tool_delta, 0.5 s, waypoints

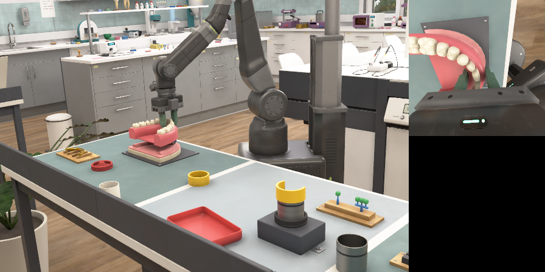R -150 431 1660, 0 100 1, 73 -1 68, 37. Base. Camera 515, -1 27 96, 100 5 0

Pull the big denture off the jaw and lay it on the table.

R396378478501500500491 B500500500
